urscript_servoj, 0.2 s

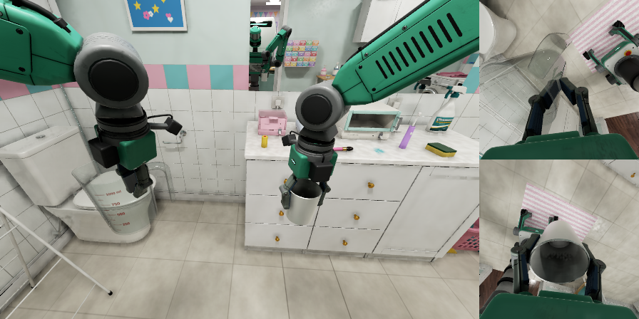R joints 151 14 27 116 -34 -47 43, 423 -195 258, 0 0 -100, 0 -100 0, 66. L joints 141 19 55 110 -59 -73 32, 439 146 322, 15 17 -97, -60 -77 -23, 6. Torso joints 233. Base. Head -8 31. Camera 125 -11 561, 85 -12 -51, -14 -99 0
servoj([2.6338, 0.2459, 0.4668, 2.0239, -0.5887, -0.8274, 0.7466]) # right
rq_move(110) # right
servoj([2.4533, 0.3389, 0.9568, 1.9131, -1.0282, -1.2768, 0.5555]) # left
rq_move(242) # left
set_torso([0.233])
set_base([0.000, 0.000, 0.0000])
set_head([-0.1416, 0.5415])

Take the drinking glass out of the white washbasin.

servoj([2.6335, 0.2514, 0.4642, 2.0240, -0.5899, -0.8282, 0.7426]) # right
rq_move(131) # right
servoj([2.4529, 0.3316, 0.9585, 1.9079, -1.0266, -1.2800, 0.5569]) # left
rq_move(255) # left
set_base([0.016, -0.010, -0.0184])
set_head([-0.1421, 0.5426])
